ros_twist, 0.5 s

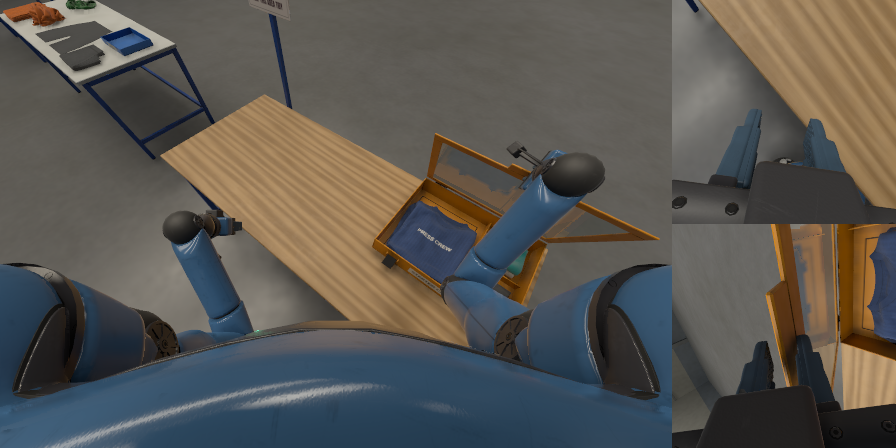R 496 -513 488, 59 -48 -65, -50 41 -76, 24. L 449 338 299, 50 0 -86, 1 -100 0, 40. Base. Head 0 60. Camera 96 0 926, 50 0 -87, 0 -100 0

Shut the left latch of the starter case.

right_twist: {linear: {x: 0.096, y: 0.082, z: -0.002}, angular: {x: 0.00, y: -0.01, z: 0.17}}
right_gripper: {position: 0.023}
left_twist: {linear: {x: 0.000, y: 0.000, z: 0.000}, angular: {x: 0.00, y: 0.00, z: 0.00}}
left_gripper: {position: 0.040}
cmd_vel: {linear: {x: -0.010, y: 0.007}, angular: {z: -0.169}}
head: {pan: 0.00, tilt: 0.00}
